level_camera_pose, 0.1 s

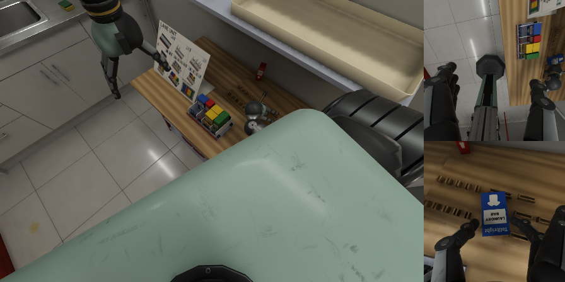R 252 729 512, 33 77 55, 87 -2 -50, 55, tips 0 -37 145, 23 102 130, 0 36 147, -23 102 129. L -190 316 328, 0 100 0, 86 0 52, 126, tips 0 76 145, 23 -74 147, 0 -74 147, -23 -74 147. Base. Head -31 66. Camera 818, 0 91 40, 100 0 0
R563682378533577555587498450055t500500500i500500500m500500500r500500500 L452579332500600500586500552126t500500500i500500500m500500500r500500500 B500500500 E500500

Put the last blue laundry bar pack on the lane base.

R563682378534577555587497451072t500491500i500501500m500508500r500501500
